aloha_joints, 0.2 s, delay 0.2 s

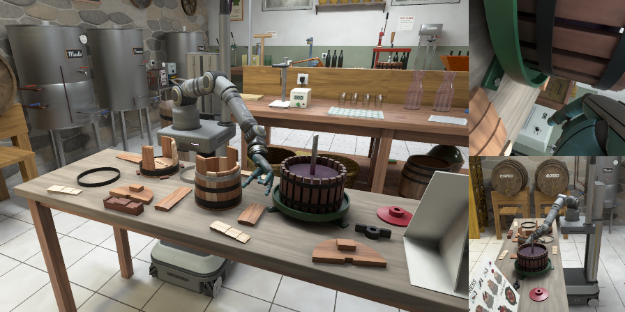R joints -63 65 -6 63 -98 28 57, 490 512 84, 78 -22 -59, 30 95 5, 54, tips 13 -6 104, 13 84 105, 5 37 62. Torso joints 538. Base. Camera 1281 778 514, -86 -37 -36, -39 92 0
[-1.104, 1.126, -0.102, 1.098, -1.711, 0.486, 0.995, 0.67, 0.013, -0.006, 0.104, 0.013, 0.084, 0.105, 0.005, 0.037, 0.062, 0.538, 0.000, 0.000, 0.000]

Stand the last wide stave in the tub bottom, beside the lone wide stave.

[-1.005, 1.466, -0.015, 0.644, -1.507, 0.508, 0.656, 0.66, 0.013, -0.006, 0.105, 0.013, 0.084, 0.105, 0.005, 0.037, 0.062, 0.538, 0.000, 0.000, 0.000]
